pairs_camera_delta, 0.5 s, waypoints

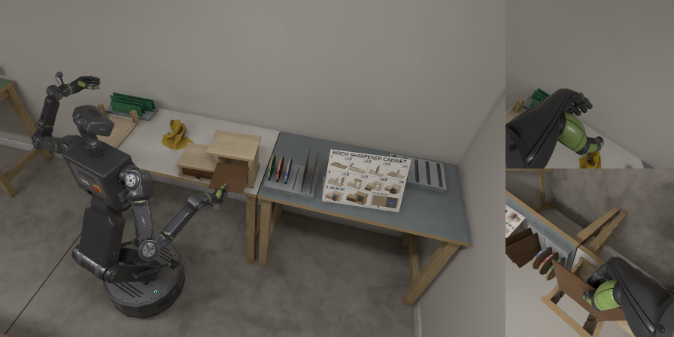R -137 94 1804, 49 -72 49, 23 65 73, 0, tips 13 38 124, 19 52 125, 3 49 124, -12 47 119, -27 48 109. L -876 -476 1948, 94 3 35, 23 71 -67, 60, tips 15 -10 124, 21 -85 126, 4 -84 126, -13 -85 122, -28 -87 109. Base. Camera 1528, 1 -70 -71

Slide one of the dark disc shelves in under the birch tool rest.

R: position x=-2 y=-2 z=+0 rotation rx=-0.1 ry=+0.4 rz=+0.7 thumb thumb_x=+9 thumb_y=+35 thumb_z=-18 index index_x=+1 index_y=-14 index_z=-6 middle middle_x=+2 middle_y=-11 middle_z=-7 ring ring_x=+0 ring_y=-1 ring_z=-1 little little_x=+0 little_y=+0 little_z=+0 | L: position x=+0 y=+0 z=+0 grip=+1 thumb thumb_x=+0 thumb_y=+0 thumb_z=+0 middle middle_x=+0 middle_y=-1 middle_z=+0 ring ring_x=+0 ring_y=+0 ring_z=+0 little little_x=+0 little_y=+0 little_z=+0 | base forward=+0 left=+0 turn_left=+0.0
